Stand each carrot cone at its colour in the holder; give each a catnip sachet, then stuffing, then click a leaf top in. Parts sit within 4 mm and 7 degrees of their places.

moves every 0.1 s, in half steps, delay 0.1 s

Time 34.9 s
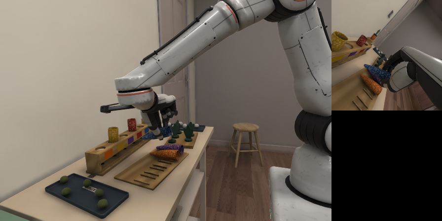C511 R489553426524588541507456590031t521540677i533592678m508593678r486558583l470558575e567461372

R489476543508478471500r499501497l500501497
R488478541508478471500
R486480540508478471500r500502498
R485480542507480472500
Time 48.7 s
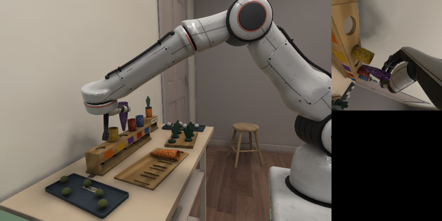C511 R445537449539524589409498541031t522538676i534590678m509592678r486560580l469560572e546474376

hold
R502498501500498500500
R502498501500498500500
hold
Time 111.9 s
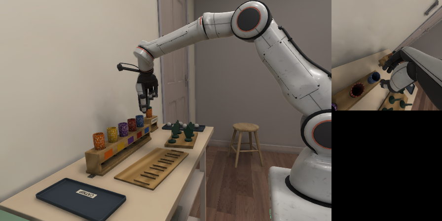C511 R469545493497600499489500599035t521538677i533595678m509594678r486557593l469556585e565467401

R572520570501510506500
R567524573501510506500
R561528574501510506500
R556532577502510507500
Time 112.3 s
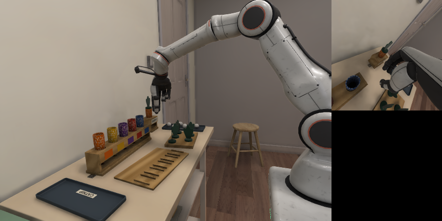C511 R484550509492600499496501600035t521538677i533595678m509594678r486557593l469556585e569467407

R549536580502510507500
R542538582502510507500
R534542583501510506500
R527544582501510506500
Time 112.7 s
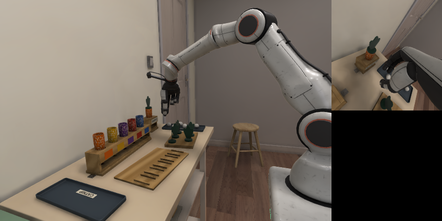C511 R493559527487599500503501600035t521538677i533595678m509594678r486557593l469556585e569472416

R522544579502510507500
R515538568503508505500
R511530554503508505500
R506522538
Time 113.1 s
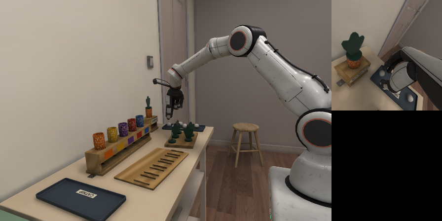C511 R497568543483599500509501600035t521538677i533595678m509594678r486557593l469556585e567481427

R503512522
hold
R500498500
R500498497
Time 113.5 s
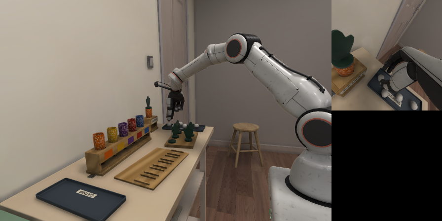C511 R498571548482598501511501599035t521538677i533595678m509594678r486557593l469556585e566483429

hold
R500498497
R500500497
R497518498500502500500
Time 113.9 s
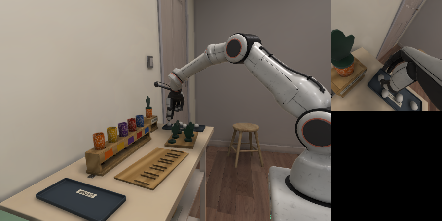C511 R498571548482598502511500599035t521538677i533595678m509594678r486557593l469556585e566483429

R495536496
R494542498
R497534500
R500520500
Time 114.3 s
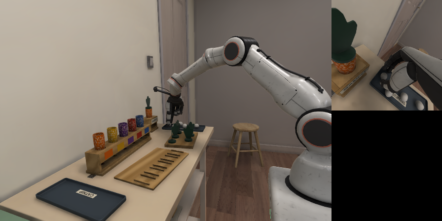C511 R497579547482598501512501599035t521538677i533595678m509594678r486557593l469556585e564486431

R501504498
hold
hold
Rt501503500i500496500m500498500
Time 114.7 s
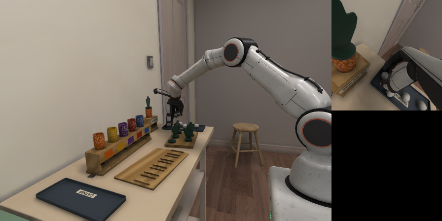C511 R497580548482598502512501599035t521538677i533595678m509594678r486557593l469556585e564486431

R500496497t501505500i500494500m500495500
Ri500494500
R501496498t500504500i500494500m500495500
Rt500504500m500495500
